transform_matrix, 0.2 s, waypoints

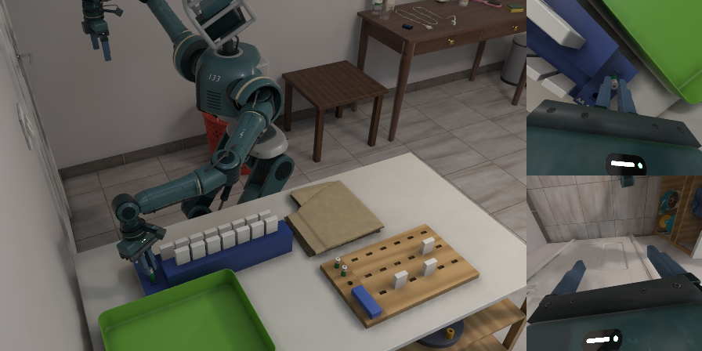R 381 -293 417, 0 0 -100, 0 100 0, 110. L 576 456 91, -9 21 -97, 92 38 0, 13. Base. Camera 843 1407 1141, -45 -65 -61, -83 56 0
right matrix: -1.000 0.001 0.001 0.381 0.001 1.000 0.000 -0.293 -0.001 0.000 -1.000 0.417; gripper: 0.110
left matrix: -0.371 0.925 -0.089 0.576 0.900 0.381 0.210 0.456 0.228 -0.003 -0.974 0.091; gripper: 0.013
base: 0.000 0.000 0.000

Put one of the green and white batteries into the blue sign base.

left matrix: -0.373 0.925 -0.076 0.577 0.906 0.381 0.186 0.455 0.201 0.000 -0.979 0.088; gripper: 0.000
